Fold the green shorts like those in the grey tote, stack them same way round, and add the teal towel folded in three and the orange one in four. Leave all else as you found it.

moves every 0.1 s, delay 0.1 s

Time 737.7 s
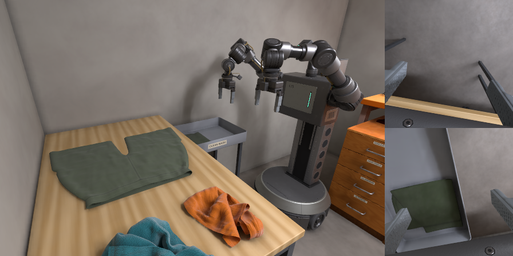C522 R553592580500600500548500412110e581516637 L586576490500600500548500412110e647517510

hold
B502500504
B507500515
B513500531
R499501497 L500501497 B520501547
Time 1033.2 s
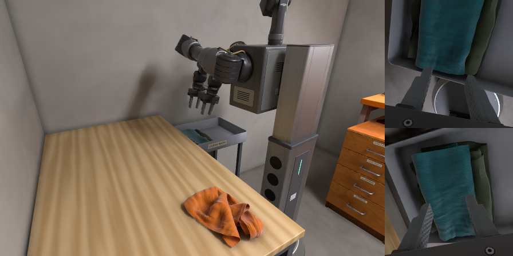C522 R502614611480598493586521547046e573521612 L521614576476597501586520547045e492511557

R507472495499513499500 L492472497501500498500e493465487
R509463494498517498500 L487464496e489459482
R511465493498517498500 L487466495501500498503e486467480
R511468494498517498500 L485468496500499497500
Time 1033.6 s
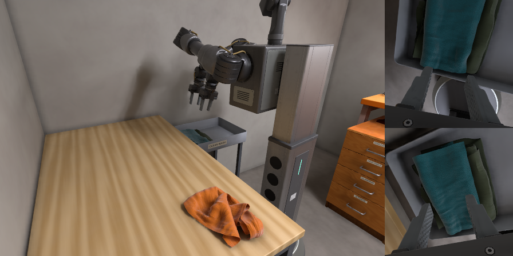C522 R504603610481598495593520531046e577513614 L518603575478598502586518547045e489498551

R512471495498517498503 L482470497500499497500
R512473494497517498500 L480472497
R513474493497517498500 L480474497501500498500
R515476493497518499500 L480476497501500498500
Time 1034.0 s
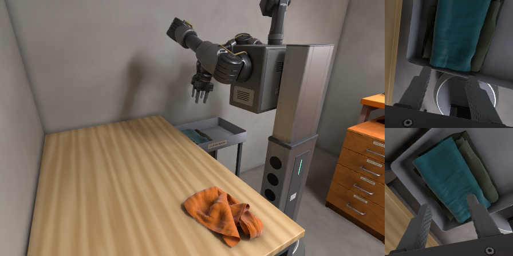C522 R509592607482598496598519508049e581506616 L510592574481598502586515548048e481490541

R515477493496519499500 L477478498502500497500
R516479493496519500500 L474479498502499498500
R517480493496519500500 L472480499502499498500
R519481492496519500500 L470480499502499498500
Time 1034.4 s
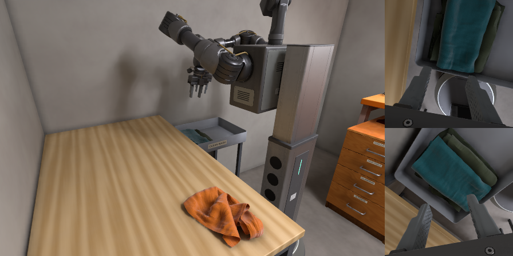C522 R515583604481598496597518481049e588502620 L501583573485599505586511549048e472485531

R520481492496519500500e517489508 L469481499503500498500e483491470
R521482492496519500500e519484507 L466482500503500498500e483492470
R522484492495518500500e519482505 L464484500502499498500e484495472
R523485492495519499500 L461485501502499498500e484498473
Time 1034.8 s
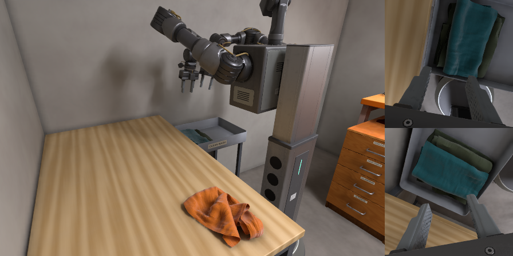C522 R523575601479598496588517455049e595496623 L488575573488599508587506550048e465482519

R524487493495519499500 L460486501502499498500
R525488493496519500500e521489507 L458488502502499498500
R525490492496518500500e521485504 L460490501502499498500
R517494494497512500500e514487501 L473494500502500499500
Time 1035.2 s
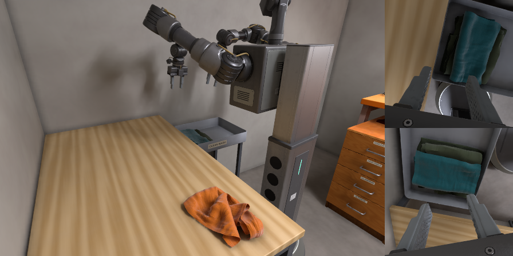C522 R531570598478598496575514436049e602494626 L474570574491599510586503551048e461482511

Re506495500
R501500500
hold
hold
